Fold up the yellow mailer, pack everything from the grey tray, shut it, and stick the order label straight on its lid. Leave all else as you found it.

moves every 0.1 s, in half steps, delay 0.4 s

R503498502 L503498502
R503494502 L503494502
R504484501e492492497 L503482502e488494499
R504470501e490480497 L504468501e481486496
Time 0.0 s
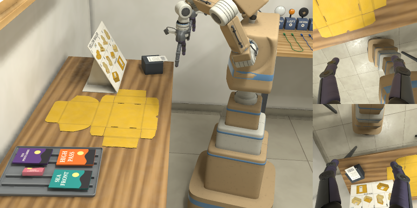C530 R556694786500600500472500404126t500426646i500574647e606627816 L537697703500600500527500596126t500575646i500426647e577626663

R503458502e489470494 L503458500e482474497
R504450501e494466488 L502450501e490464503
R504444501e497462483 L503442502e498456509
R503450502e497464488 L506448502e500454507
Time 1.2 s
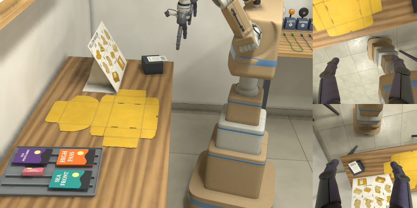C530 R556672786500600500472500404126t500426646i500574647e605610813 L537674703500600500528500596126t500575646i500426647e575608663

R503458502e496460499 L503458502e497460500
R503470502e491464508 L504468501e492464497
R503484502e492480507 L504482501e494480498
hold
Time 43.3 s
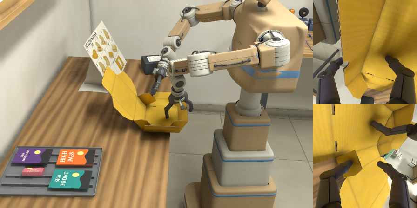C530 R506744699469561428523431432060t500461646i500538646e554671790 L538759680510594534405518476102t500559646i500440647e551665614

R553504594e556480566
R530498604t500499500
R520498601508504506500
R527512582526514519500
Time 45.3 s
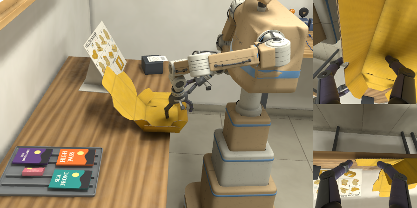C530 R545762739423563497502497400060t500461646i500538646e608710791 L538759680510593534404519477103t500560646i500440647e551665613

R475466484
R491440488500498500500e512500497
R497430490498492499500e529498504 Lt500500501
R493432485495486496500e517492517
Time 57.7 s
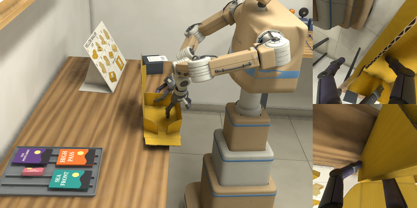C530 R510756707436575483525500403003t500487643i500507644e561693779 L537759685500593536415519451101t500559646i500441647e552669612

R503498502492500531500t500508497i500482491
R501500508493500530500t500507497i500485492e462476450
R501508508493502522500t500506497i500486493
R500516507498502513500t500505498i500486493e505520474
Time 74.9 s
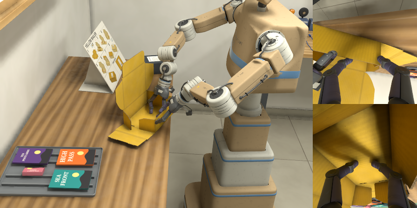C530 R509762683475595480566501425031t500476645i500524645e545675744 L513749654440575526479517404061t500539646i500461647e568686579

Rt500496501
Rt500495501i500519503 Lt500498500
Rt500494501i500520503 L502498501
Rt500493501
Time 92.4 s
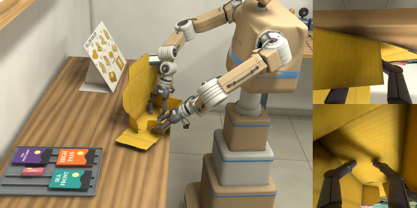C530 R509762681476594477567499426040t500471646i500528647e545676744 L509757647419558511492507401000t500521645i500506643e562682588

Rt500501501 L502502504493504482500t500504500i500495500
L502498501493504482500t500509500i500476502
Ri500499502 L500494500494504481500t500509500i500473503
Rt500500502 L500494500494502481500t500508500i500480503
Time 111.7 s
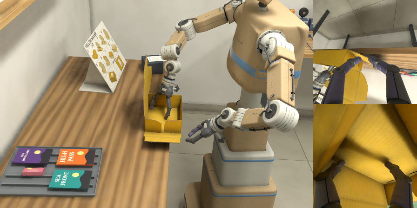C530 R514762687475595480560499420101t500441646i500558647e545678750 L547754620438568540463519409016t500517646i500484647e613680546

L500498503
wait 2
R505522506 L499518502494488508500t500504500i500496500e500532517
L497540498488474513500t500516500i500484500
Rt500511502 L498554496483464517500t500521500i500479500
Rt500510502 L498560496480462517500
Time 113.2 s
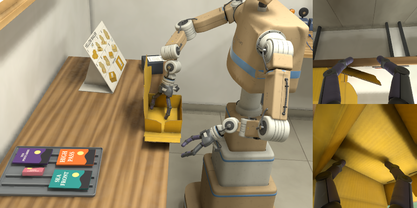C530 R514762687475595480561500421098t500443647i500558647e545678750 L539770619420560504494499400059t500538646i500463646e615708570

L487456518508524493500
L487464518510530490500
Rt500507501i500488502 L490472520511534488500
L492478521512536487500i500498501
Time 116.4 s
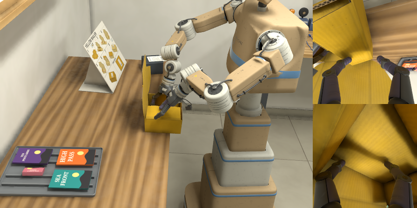C530 R514762687475595480561500421098t500442646i500557647e545678750 L513741650441578521474506404063t500538646i500458647e565682580

Ri500493502 L500508500499500502500
Li500504500
Rt500499500
hold
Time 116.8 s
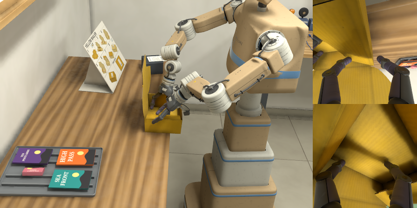C530 R514762687475595480561500421098t500442647i500557647e545678750 L510749651436575514479500402063t500538646i500459647e565685584

L502498501t500495500i500506500
Ri500494501 L505496504i500505500
L507498508t500495500
Rt500499499 L505510506t500495500i500505500
Ri500495501 L504524505t500495500i500505500
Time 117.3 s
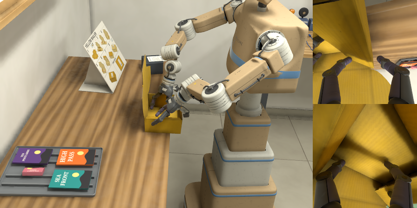C530 R514762687475595480561500421098t500442647i500557647e545678750 L510750651435575514479500402062t500538646i500459647e565685584

Rt500499500i500495502 L503532502t500494500i500505500
L502532497t500499500i500502500
L502524497t500494498i500509498
Ri500496502 L501516496t500492498i500512498
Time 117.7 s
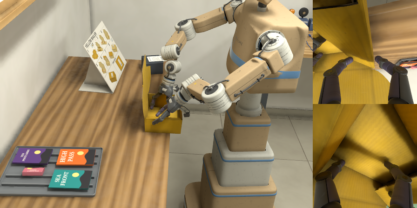C530 R514762687475595480561500421099t500442646i500557646e545678750 L511751652435575513479500402053t500533646i500463647e565686585

L502510494
L504504495t500493499i500510499
Rt500498500 L504500495t500492499i500511498
L502498494t500491498i500512497
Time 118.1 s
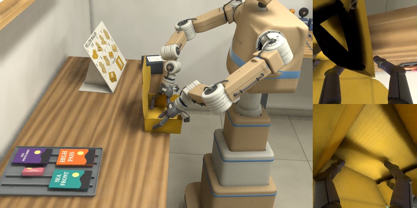C530 R514762687475595480561499421099t500442646i500557647e545678751 L511758651435575513479500402043t500528646i500468646e565686585

Ri500496501 L502498494t500491498i500513497
Ri500497501 L502498497t500490497i500514496
Rt500498501 Lt500490497i500514496
Lt500490497i500515496
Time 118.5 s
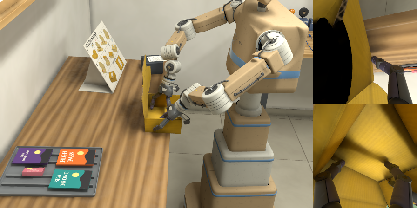C530 R514762687475595480561499421099t500442646i500557647e545678751 L511759650435575513479499402032t500522645i500474646e566686584

Rt500497501 Lt500489497i500516495
L502494501t500488496i500518494
L503490500t500487495i500520493
Ri500498501 L502488501t500486495i500520493
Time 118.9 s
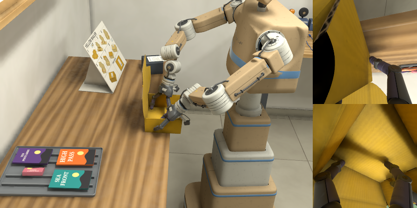C530 R514762687475595480561499421099t500442646i500557647e545678750 L511759649435575513479499402022t500517645i500478645e566686583

Rt500497500 L501486498t500485494i500522492
L501484498t500484493i500523490
L501486498t500483493i500525490
Ri500499502 L501488498t500483492i500527488
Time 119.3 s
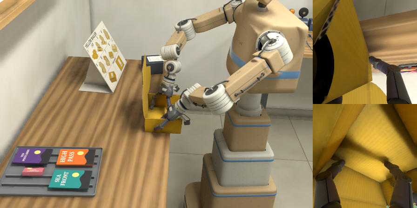C530 R514762687475595480561500421099t500442647i500557647e545678750 L511759648435575513479499402020t500516645i500480646e566686583

Rt500496499 Lt500482492i500528487
Li500530486
Ri500499501 Lt500481491i500531485
Li500532485
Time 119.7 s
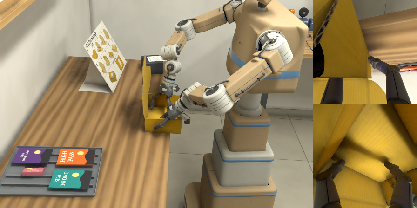C530 R514762687475595480561500421099t500442647i500557646e545678750 L512757648435575513479500402018t500514645i500480646e566686582

Lt500480490i500533484
Ri500500501 Lt500479489i500534483
Lt500478489i500535482
Rt500495500 L503490500499500502500
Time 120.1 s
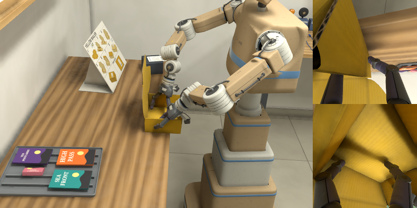C530 R514762687475595480561499421099t500442646i500557647e545678751 L511757648435575513479500402017t500514645i500480646e566685582

L503488500499500504500t500476487i500536480
L502488501501500506500t500475487i500535480
L503488502502500504500t500475486i500533480
Ri500500501 Lt500475486i500530482
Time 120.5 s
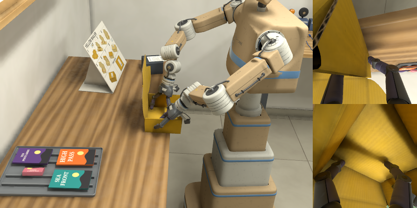C530 R514762687475595480561499421099t500442646i500557647e545678751 L511757648435575513479500402015t500513645i500482646e566685582

Rt500497500 Lt500474485i500532480
Li500533479
Lt500474484i500535478
Ri500501500 L504492505500502503500t500475485i500533479
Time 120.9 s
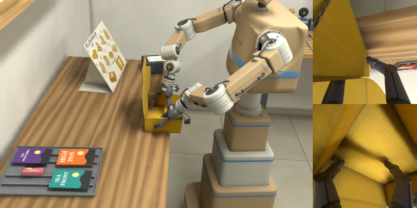C530 R514762687475595479561499421101t500440646i500558647e545678751 L511756647433573513480499402003t500509644i500490644e566685581

Rt500498500 L504496508502502514500t500480489i500527485
R505524506 L506498509505500526500t500483492i500522489
Ri500501501 L507500508506500532500t500485493i500518492
L506500505506502532500t500486493i500514493e478498546
Rt500499501 L505508504505502524500t500487494i500512495e493516540
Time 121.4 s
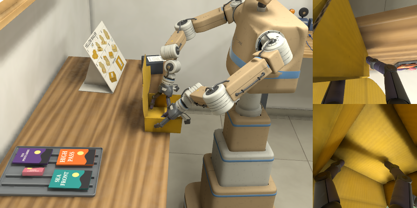C530 R514762687475595479561499421101t500440646i500558647e545678751 L511756647433573514479499402003t500509644i500489644e566685581

Rt500500501 L505520504t500488494i500510495e505526526
L505530504501500506500t500489495e513530517
Ri500502501 L505536504499502504500i500509496e515534516
L505528504t500490496i500511495e512524511
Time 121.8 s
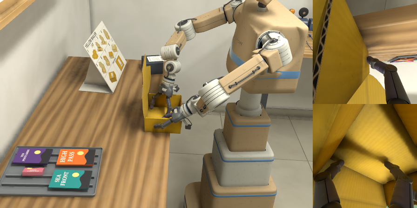C530 R514762687475595480561500420101t500440646i500557646e545678751 L511757648420557516480499402004t500511646i500490645e562682586

Rt500501500 Le508520513
Ri500503501 Lt500490496i500510496
L505522504
R505520506t500506501i500496501 Lt500488494i500513494
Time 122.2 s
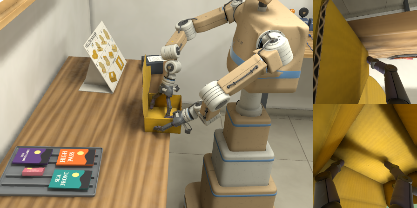C530 R514762687475595480561500420101t500440646i500557646e545678750 L511759647416552517480500402004t500511645i500489644e564686589

R505498506t500513501i500488501 L505516504496500505500t500479488i500525485
R508468506t500513500i500488500 L505510504496500502500t500471481i500535475e506514505
R506426502i500488500 L504504505496500499500t500471482i500536475e510512497
R508396503t500504500i500489500 L502498507497500498500t500471482e508508496
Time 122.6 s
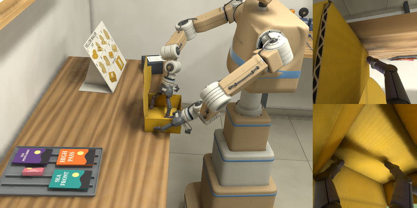C530 R514762687475595480561499421101t500440646i500558646e545678750 L511760648417553517480501402005t500511645i500490644e564686588

R510390513499500502500t500503500i500488500e479424519 L490496520i500537475
R511394528496498505500t500504500i500488500e480408540 L473498540498498499500t500473484i500535477
R518410556490496510500t500507500i500488500e495428581 L461498553t500479489i500529483
R524428582487494515500t500509500i500489500e514458620 L457498558498496499500t500482491i500525486
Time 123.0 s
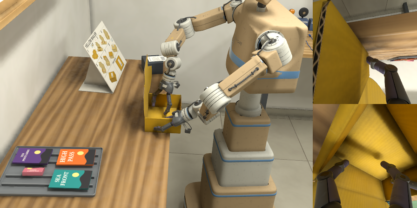C530 R515755688475595481561500421077t500453646i500547647e544674752 L511760648418555517480500402003t500509644i500490644e565687587

R526444596484494518500t500511500i500495500 L459498559i500525487
R525448601483494520500t500512500i500496500 L459498559498498499500t500486494i500519491
R526450599481492519500t500504499i500492498 L457498558498498499500i500518491
R527452595484492518500t500516495i500473490 L457498555501498498500t500484492i500521489
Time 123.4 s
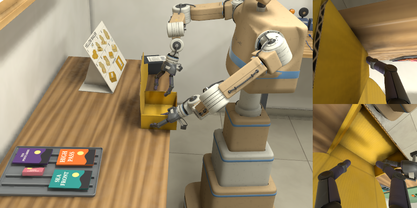C530 R517733694471593477562500421060t500457646i500534647e541658762 L505759655418556516481499402003t500509644i500490644e565690592

R523460579487494515500t500504499i500495499 L459498552501496498500t500481490i500525486
R516470556489496512500t500513497i500488496 L467498545t500478488i500530482
R509482532494498508500t500496503i500515505 L480498527t500475486i500533479
R504490511 Lt500476486
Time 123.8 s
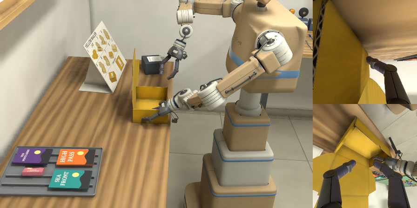C530 R522722715459584464566499425040t500470646i500526647e553656793 L496759668418556513483498401004t500510645i500489644e565693605

Lt500479489i500529483
Lt500485493i500522489
Lt500482491i500526486
Lt500479488i500530482
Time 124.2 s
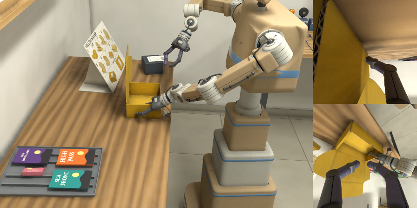C530 R525716728453577456568500427017t500480644i500514643e570656810 L488759678419557512485499401003t500509645i500489644e565694618

L501498498t500475484i500535476
Lt500472482i500538473e516520505
Le530534507
Lt500476486i500535477e531534508
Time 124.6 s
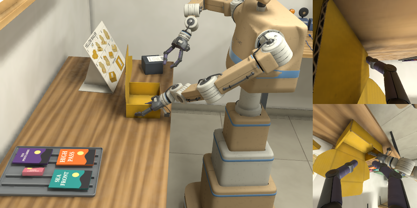C530 R525715728453577456568500427035t500474646i500526647e571656811 L488759678419557512485499401003t500509645i500489645e565694618

Lt500473483i500538473e532532514
Lt500480489i500529483e531528515
L503494500498500499500t500494497i500509496
L503492502500500497500t500501500i500499500
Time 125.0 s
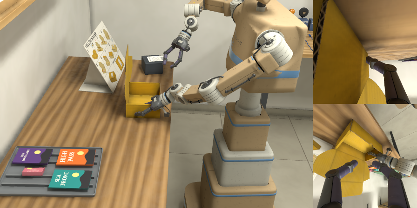C530 R525715728453577456568500427036t500474646i500526647e571656811 L488760678419557512485499401003t500508645i500489644e568698618

L502490504500502497500t500503500i500497500
L502484504500502493500t500506500i500495500
L500458503497500480500t500522500i500480501
L500426500495498469500t500534500i500467501
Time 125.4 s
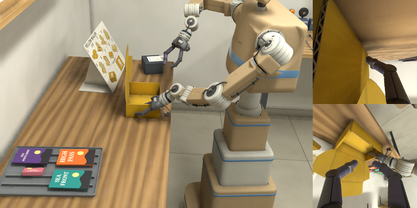C530 R525715728453577456568500427036t500474646i500526647e571656811 L488759678419558512485499401004t500509645i500489645e574703620

L506400492495494459500t500538500i500461501
L517394480497488458500t500538500i500460500
L548412456498472466500t500524501i500475500
L576436434499456477500t500514500
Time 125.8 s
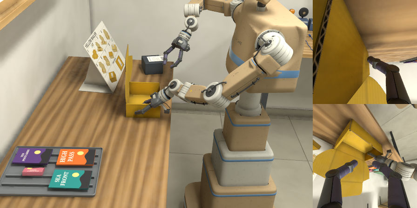C530 R525715728453577456568500427036t500474646i500526647e571656811 L488756679424564512484499401019t500518645i500482645e572701619

L589446424500446483500
L585454426501446486500
L570462440500456487500t500499500
R501498498 L552472454500468490500t500499500
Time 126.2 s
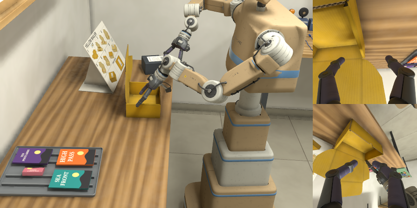C530 R525716728453577456568500427036t500474646i500526647e571656811 L493736675443582504494500400111t500564646i500437647e571700623

L528484476499482494500
L512494491
hold
hold
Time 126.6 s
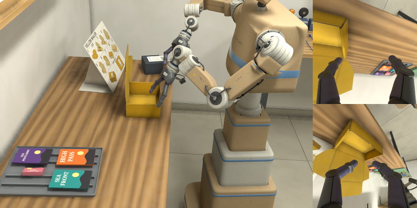C530 R525715728453577456568500427036t500474646i500526647e571656811 L511726659455588486531501405117t500568646i500434647e576705620

hold
hold
L502496497
L504496495
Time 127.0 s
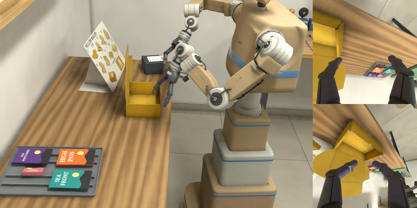C530 R525716728453577456568500427036t500474646i500526647e571656811 L513725657457589483536500407117t500567646i500434647e576705620

hold
hold
L502498497
hold
B500501498
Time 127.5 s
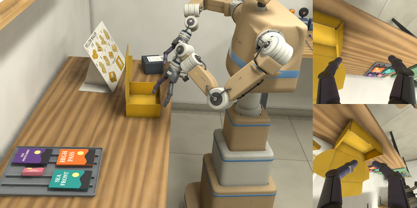C530 R525716728453577456568500427036t500474646i500526647e571656811 L513725656457589483536500407117t500567646i500434647e576705620

B499504493
B498507486
B497511478
B495516470
B494520463
B494523457
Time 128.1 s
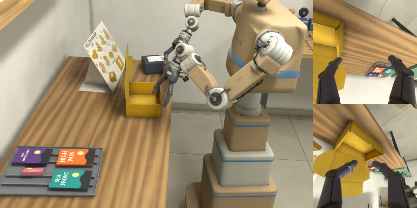C530 R526716728452577457567500426036t500474646i500526647e572656811 L513725657457589483535500406117t500567646i500434647e576705619

B493526450
B492529443
B492532439
B491536433
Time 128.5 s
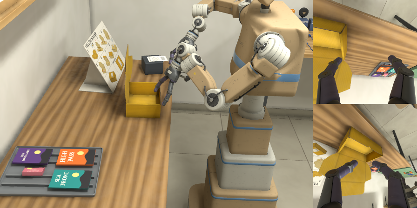C530 R533715730448577462559500420036t500474646i500526647e585656808 L514725660455589488526500403117t500567646i500434647e573705617

B490539428
B490540424
B490541422
B490542420
